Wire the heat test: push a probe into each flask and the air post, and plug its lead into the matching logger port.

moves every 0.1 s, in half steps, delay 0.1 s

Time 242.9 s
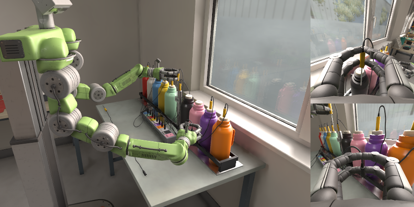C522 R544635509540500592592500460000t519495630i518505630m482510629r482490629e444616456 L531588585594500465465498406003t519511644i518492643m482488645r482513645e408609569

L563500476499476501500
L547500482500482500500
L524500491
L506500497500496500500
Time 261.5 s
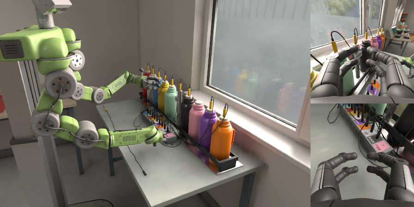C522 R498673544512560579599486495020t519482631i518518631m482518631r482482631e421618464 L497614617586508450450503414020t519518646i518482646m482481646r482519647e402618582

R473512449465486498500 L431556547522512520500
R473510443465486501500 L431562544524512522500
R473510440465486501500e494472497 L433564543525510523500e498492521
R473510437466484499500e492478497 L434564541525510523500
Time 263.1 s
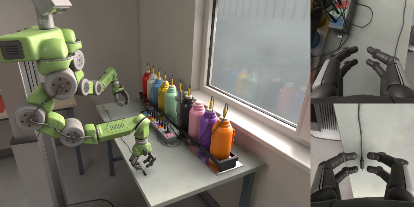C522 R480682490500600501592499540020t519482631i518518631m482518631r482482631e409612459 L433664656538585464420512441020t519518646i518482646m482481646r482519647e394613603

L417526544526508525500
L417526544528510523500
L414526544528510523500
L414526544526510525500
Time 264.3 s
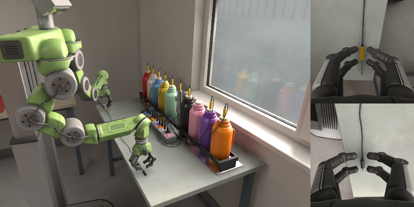C522 R480682490500600500591500541020t519482631i518518631m482518631r482482631e409612459 L394678677500600499409500458020t519518646i518482646m482481646r482519647e387623601

hold
hold
L501498496
hold
hold
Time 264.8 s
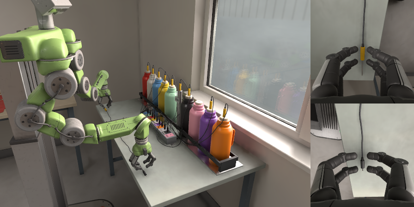C522 R480682490500600500591500541020t519482631i518518631m482518631r482482631e409612459 L394678677500600500409500458020t519518646i518482646m482481646r482519647e387623601

hold
R499512499 L500512497501500499500
R499526499 L499524496
R499530499 L497526494
R499526499 L499522496
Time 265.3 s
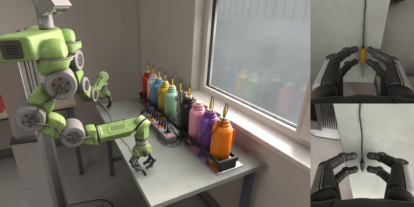C522 R480685490500600500591500541020t519482631i518518631m482518631r482482631e410613459 L395681677500600500409500458020t519518646i518482646m482481646r482519647e387624600

R499522499 L499520499
R499518499 L499514499
L499508499
hold
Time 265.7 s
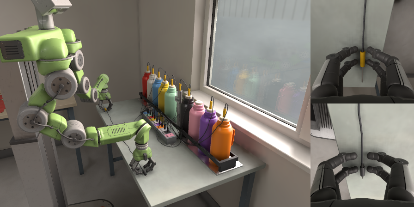C522 R480690491500600500591500541019t519482631i518518630m482518630r482482631e410615460 L394686677500600500409500458020t519518646i518482646m482481646r482518646e387625600

hold
Rt500502500i500497500m500497500r500503500 Lt500498500i500502500m500502500r500498500
Rt500504500i500495500m500495500r500505500 Lt500496500i500504500m500504500r500496500
hold
Rt500504500i500495500m500495500r500505500 Lt500496500i500504500m500504500r500496500
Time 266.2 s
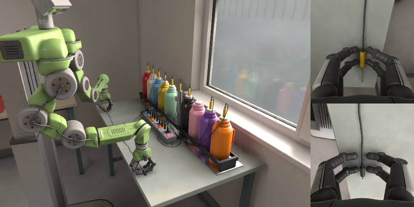C522 R480690491500600500591500541015t519484630i518516630m482516630r482484630e410615460 L394686677500600500409500458017t519516646i518483646m482483646r482517646e387625600

Rt500503500i500495500m500495500r500505500 Lt500496500i500504500m500504500r500496500
Rt500503500i500495500m500500501r500500501 Li500504500m500504500r500496500
Rt500503500i500495500m500501500r500499500 Lt500496500i500504500m500504500r500499500
Rt500504500i500495500 Lt500496500i500504500m500499500r500501500
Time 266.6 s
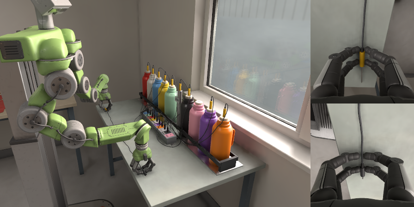C522 R480690491500600500591500541005t519489630i518510630m482512631r482488631e410615460 L394686677500600500409501458008t519511646i518488646m482486646r482514646e387625600

Rt500504500i500495500 Lt500496500i500504500
Rt500504500i500495500 Lt500499499i500502499m500503499r500497499
Rt500504500i500495500 Lt500496498i500507497m500509497r500492497
Rt500500499i500498499m500499500r500501500 L499502496500498500500t500494497i500510495m500512496r500489496
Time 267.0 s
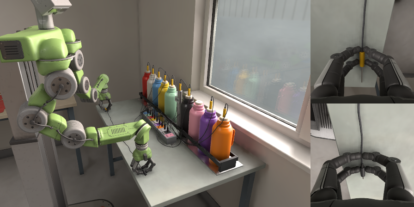C522 R480690491500600500591500541000t519491631i518507631m482513630r482487631e410615460 L394686677501600500409501458004t519509647i518490647m482486646r482514646e387625600

Rt500509493i500486490m500486492r500514492 Li500509496m500510497
Rt500517486i500475479m500475482r500525482
Rt500522482i500469471m500470474r500531474
Rm500471476
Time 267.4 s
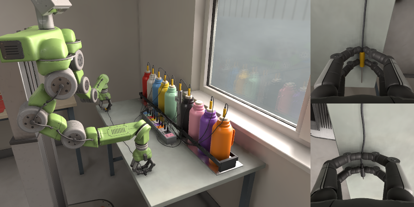C522 R480690491500600500591500541000t519493630i518505630m482510629r482489629e410615460 L394686677501600500410501457002t519509646i518491646m482488646r482513646e387625600

Ri500471474m500471477r500529477
Rt499519485
hold
hold
R500500497t499520484i500470473r500529477
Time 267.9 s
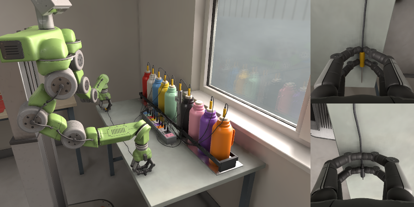C522 R480690491500600500591500541000t519494629i518504629m482510628r482490628e410615460 L394686677501600501410501457002t519509646i518491646m482488646r482513646e387625600

Rt499520483
Ri500470472
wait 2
R499480499 L500480497
R501460501501502499500 L503458494
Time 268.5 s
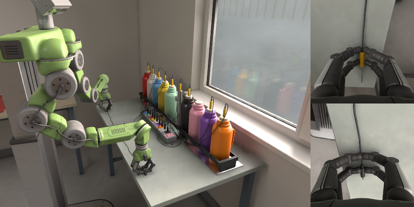C522 R480690490500600500591500541000t518494629i518504629m482510628r482490628e410615460 L394686677501600501410501457002t519509646i518491646m482488646r482513646e387625600

R511446512511508497500 L519438485494498494500
R522446523524512496500e503496500 L540434470487496490500
R531456532530514496500e507508502 L560444459483494486500e513482504
R535470533531516495500 L572460450479492481500e516492502
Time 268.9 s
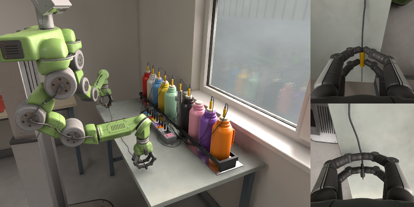C522 R482680494502600509593495536000t518494629i518504630m482510628r482490628e410613459 L399675674504600497410502455002t519509646i518491646m482488646r482513646e388622600

R533480535533518496500 L576470446478492480500
R535478536534518495500 L577468445478492480500
R533480535534516495500 L579470443476492481500
R532480533534516495500 L577470445476492478500
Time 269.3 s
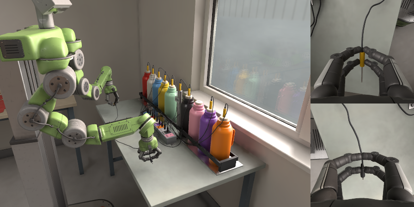C522 R490674502507595531597486521000t518494629i518504629m482510628r482490628e412614460 L416667663518597483414507450002t519509646i518491646m482488646r482513646e391620598

R533478529531518495500 L579470443476492478500
R535478525531518495500 L579470443478492480500
R538478519534518495500 L579470443478492480500
R539476512534516495500 L576470443476492478500
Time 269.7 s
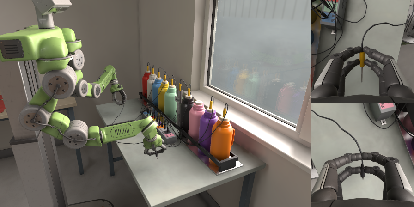C522 R498670510515584551598479504000t518494629i518504629m482510628r482490628e413615460 L433661651533589470418511443002t519509646i518491646m482488646r482513646e394615596

R541474505533516494500 L576466443476492478500
R544472499533518494500 L575464442478492480500
R545470490534518495500 L573462440479492481500
R547466482534518495500 L572458439479492481500
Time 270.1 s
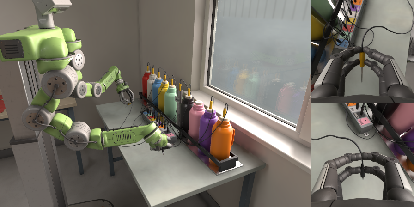C522 R507664512526569568596477487000t518494629i518504629m482510628r482490628e415617459 L450654639547578459424513437002t519509646i518491646m482488646r482513646e396613592

R551466473531518495500 L566454439481492483500
R554464464531518495500 L563452439481492483500
R556462457533516494500e513506496 L562450437481494483500e503488472
R557460450533516494500e531510489 L561448439483494483500
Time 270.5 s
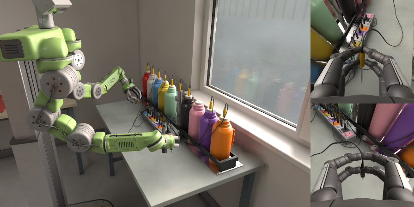C522 R519656508537550578593480469000t518494629i518504629m482510628r482490628e419618458 L466644626559565452429512431002t519509646i518491646m482488646r482513646e398613586

R560458447533518496500e536506488 L558446439485494484500
R559460446533518496500 L556446437483494486500
R559458446533518494500 L555442439483494486500
R559460449531518495500 L553444437485494484500
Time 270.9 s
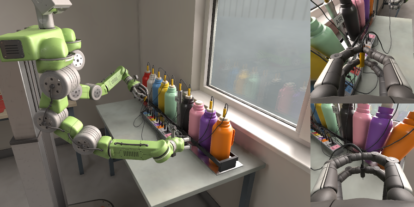C522 R533647497549529583587487453000t518494629i518504629m482510628r482490628e426620456 L479633613567552448434511426002t519509646i518491646m482488646r482513646e398612580

R559460449531518495500 L553444437485494484500
R555462450531518495500 L555444439483494486500
R543468461524514496500 L555444439483494486500
R532476472517510497500 L555444439485494484500
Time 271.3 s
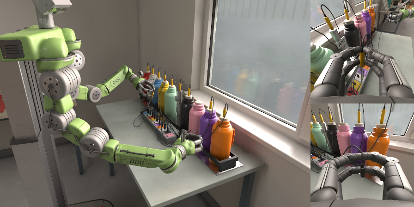C522 R546638486560507580580496440000t518494629i518504629m482510628r482490628e434620452 L492620600575539446438509422002t519509646i518491646m482488646r482513646e399613574

R514488486 L553446440485494484500
R501494496503502500500 L555446439485494484500
L555446439483494486500
L555444439483494486500
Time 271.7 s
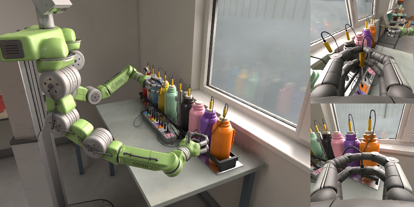C522 R551634482563501578578501437000t518494629i518504629m482510628r482490628e437620451 L505608586580524446443507418002t519509646i518491646m482488646r482513646e400614570

L556446440485492484500
L558450442486490486500
L560456445489490488500
L565462449492488489500
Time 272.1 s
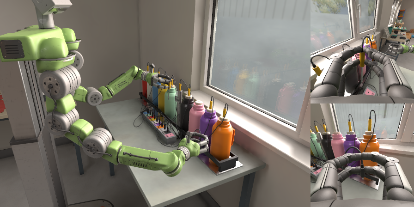C522 R551634482563501577577501437000t518494629i518504629m482510628r482490628e437620451 L518596573585510448448503415002t519509646i518491646m482488646r482513646e403614567

L570470452493484490500
L573476457493480493500
L576486463496476496500
L577492467499474499500
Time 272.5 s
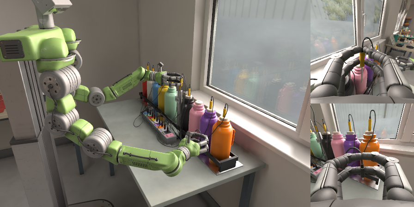C522 R551634482563501577577501437000t518494629i518504629m482510628r482490628e437620451 L534589563590501457457501410002t519509646i518491646m482488647r482513646e409613564

L577496470501474499500
L574498473501474499500
L563500478501478499500
L546500484500482500500
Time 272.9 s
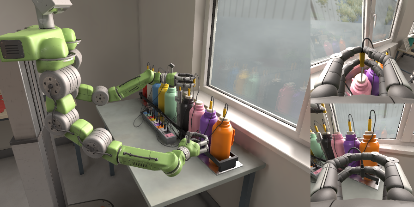C522 R551634482563501577577501437000t518494629i518504629m482510628r482490628e437620451 L551588557597500474474501403002t519509646i518491646m482488647r482513646e417610560

L523500492
hold
L497500503
hold
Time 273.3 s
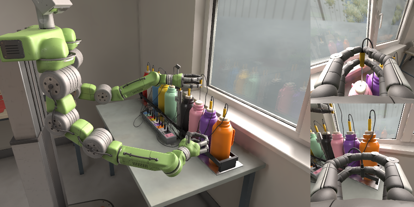C522 R551634482563501577577501437000t518494629i518504629m482510628r482490628e437620451 L558588555598500482482501402002t519509646i518491646m482488647r482513646e421607558

hold
hold
R497500503 L497500503
L496500504
R497498503
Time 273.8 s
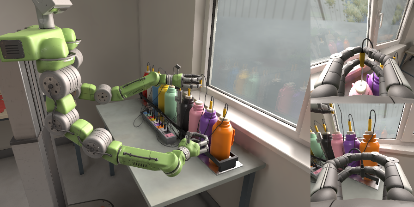C522 R551635482563501577577501437000t518494629i518504629m482510628r482490628e437620451 L557589555598500482482501402002t519509646i518491646m482488647r482513646e421607558

L497498503
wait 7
L497498500
hold
hold
L496506501501500501500
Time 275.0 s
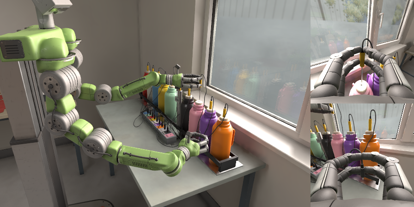C522 R551635483563501577577501437000t518494629i518504629m482510628r482490628e437620451 L557589555598500482482501402002t519509646i518491646m482488647r482513646e421607559

L496516501
L496520501
L496516501
L497508500
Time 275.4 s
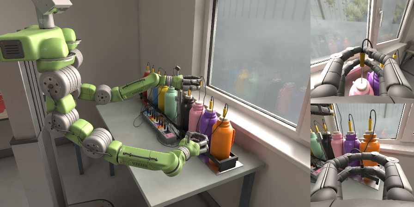C522 R551635483563501577577501437000t518494629i518504629m482510628r482490628e437620451 L557592555598501482482501402002t519509646i518491646m482488647r482513646e421609558

hold
hold
hold
L499514501t500490496i500515494m500516493r500485494
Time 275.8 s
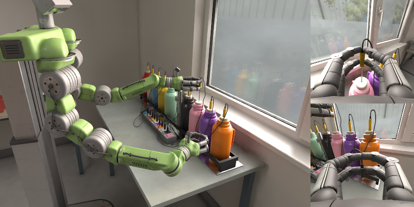C522 R551635483563501577577501437000t518494629i518504629m482510628r482490628e437620451 L557593555598501482482501402002t519509646i518491646m482488647r482513646e420609558

L499530501t500485493i500522489m500524488r500477489
L499542501t500485492i500523488
L499546501m500524488r500476489
L497548500
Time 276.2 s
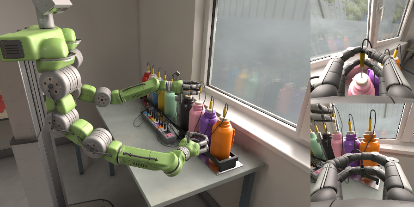C522 R551635483563501577577501437000t518494629i518504629m482510628r482490628e437620451 L557599556598500482482501402000t519508646i518492646m482488646r482512646e420612558

L500562500t500485493
L501564499
L503574500
L503560500501500504500
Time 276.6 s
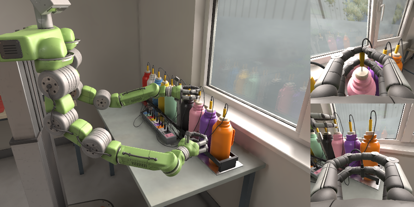C522 R550634482563500577577501437000t518494629i518504629m482510628r482490628e437620451 L557607556598499482482501402000t519507645i518492646m482488646r482512646e420616558

L501554499
L501540499
L501530499
hold
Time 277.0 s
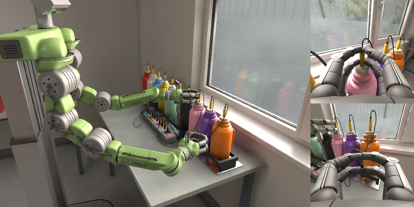C522 R550634483563500577577501437000t518494629i518504629m482510628r482490628e437620451 L557611556598499482482502402000t519507645i518492646m482488646r482512646e419619558

hold
L501516499t499488494i500519490m500521490r500480490
L500508500t499490495i500516492m500518492r500483492
L500502500t499492496i500514494m500516493r500485494
L499498499t500493497i500513495m500515494r500486495
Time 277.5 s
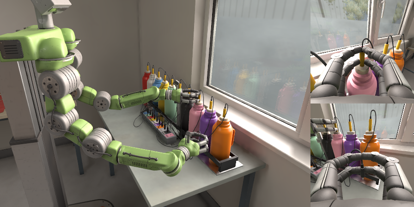C522 R551634483563501577577501437000t518494629i518504629m482510628r482490628e437620451 L557611556598500482482501402000t519507646i518492646m482488646r482512646e419618558

L499498499i500512495m500514494r500487495
Lt500493497i500511495m500513495r500488495
Lt500494497m500512495
Lr500489495
Lt500494498i500510496r500489496
Lt500501499i500502498m500505497r500496498
Lt500514501i500488501m500491500r500509500
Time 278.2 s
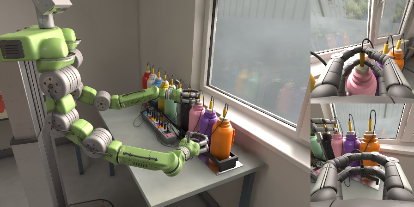C522 R551634483563501577577501437000t518494629i518504629m482510628r482490628e437620451 L557611556598501482482501402001t519508646i518491646m482488647r482512646e419618558

Lt500522501i500479501m500482500r500517500
Lt500520501i500478501m500481500r500519500
Li500486500m500487500r500513500
Lr500505500
